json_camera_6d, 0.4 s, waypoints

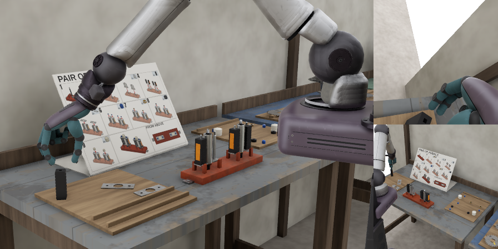R -289 78 1146, -1 97 24, -99 3 -15, 36, tips 15 21 124, 24 72 125, 6 73 125, -10 40 66, -22 39 59. Base. Camera 1261, 1 -97 -24
{"arm": {"position": [-0.289, 0.078, 1.146], "rotation": [0.150, 0.237, -0.960, -0.989, 0.029, -0.148], "gripper": 0.036, "thumb": [0.015, 0.021, 0.124], "index": [0.024, 0.072, 0.125], "middle": [0.006, 0.073, 0.125], "ring": [-0.010, 0.040, 0.066], "little": [-0.022, 0.039, 0.059]}, "base": [0.000, 0.000, 0.000]}

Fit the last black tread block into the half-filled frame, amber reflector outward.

{"arm": {"position": [-0.297, 0.083, 1.142], "rotation": [0.151, 0.237, -0.960, -0.988, 0.024, -0.149], "gripper": 0.036, "thumb": [0.015, 0.021, 0.124], "index": [0.024, 0.072, 0.125], "middle": [0.006, 0.073, 0.125], "ring": [-0.010, 0.040, 0.065], "little": [-0.021, 0.039, 0.059]}, "base": [0.000, 0.000, 0.000]}
